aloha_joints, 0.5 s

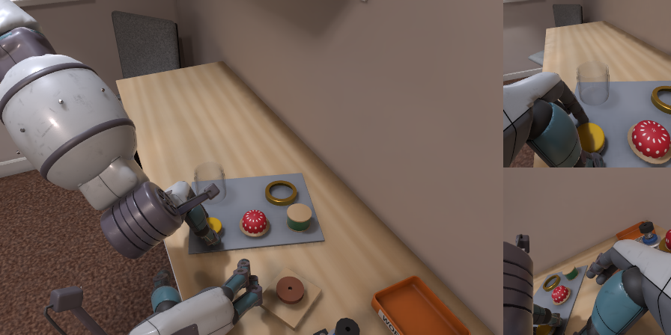R joints 71 12 -54 133 0 -85 109, 613 199 102, 30 81 -50, 94 -35 1, 105, tips 21 -5 154, 30 121 155, 6 121 154. L joints -12 134 28 130 -119 83 0, 666 364 27, 44 2 -90, 1 -100 -1, 33, tips 22 -20 153, 22 -91 154, 8 -55 93. Torso joints 278. Camera 559 -123 570, 31 72 -63, 91 -42 -2
[-0.212, 2.336, 0.488, 2.260, -2.078, 1.452, -0.004, 0.27, 0.022, -0.020, 0.153, 0.022, -0.091, 0.154, 0.008, -0.055, 0.093, 1.237, 0.218, -0.950, 2.320, -0.008, -1.481, 1.902, 0.88, 0.021, -0.005, 0.154, 0.030, 0.121, 0.155, 0.006, 0.121, 0.154, 0.278]

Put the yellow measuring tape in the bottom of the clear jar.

[-0.066, 2.304, 0.487, 2.263, -1.983, 1.478, -0.130, 0.11, 0.023, -0.038, 0.150, 0.024, -0.074, 0.151, 0.008, -0.054, 0.089, 1.238, 0.217, -0.951, 2.319, -0.009, -1.482, 1.902, 0.89, 0.022, -0.005, 0.154, 0.030, 0.121, 0.155, 0.006, 0.121, 0.154, 0.278]
